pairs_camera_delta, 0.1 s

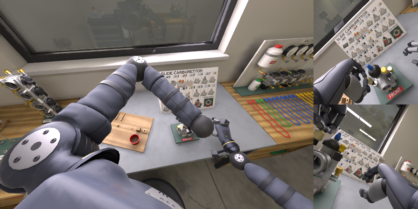R 317 128 637, -16 -5 99, 5 -100 -4, 23, tips 15 28 124, 24 66 125, 6 66 126, -10 40 66, -21 39 60. L 150 102 558, -1 59 80, 8 80 -59, 0, tips 17 -39 106, 19 -56 108, 7 -44 65, -10 -42 58, -22 -41 52. Base. Head 32 48. Camera 632, 0 -67 -74

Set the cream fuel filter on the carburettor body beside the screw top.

R: position x=+0 y=+0 z=+0 thumb thumb_x=-1 thumb_y=+0 thumb_z=+0 index index_x=+0 index_y=+1 index_z=+0 middle middle_x=-1 middle_y=+0 middle_z=+0 ring ring_x=+0 ring_y=+0 ring_z=+0 little little_x=+0 little_y=+0 little_z=+0 | L: position x=+0 y=+4 z=+3 rotation rx=+0.7 ry=+0.3 rz=-0.3 thumb thumb_x=+1 thumb_y=-4 thumb_z=-2 index index_x=+1 index_y=+3 index_z=-2 middle middle_x=+0 middle_y=+0 middle_z=+0 ring ring_x=+0 ring_y=+0 ring_z=+0 little little_x=+1 little_y=+1 little_z=+0
